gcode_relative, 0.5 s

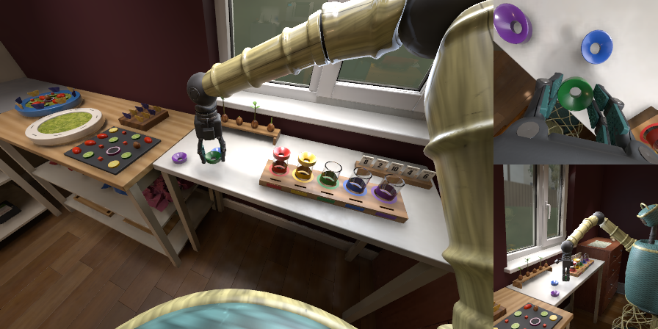R 619 259 871, -1 0 -100, 38 -92 0, 55. Base. Camera 132 19 1297, 73 17 -67, 23 -97 0

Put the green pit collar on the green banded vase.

G91 G1 X1.1 Y-104.9 Z51.6 A-0.7 B1.1 C6.6 S52.5
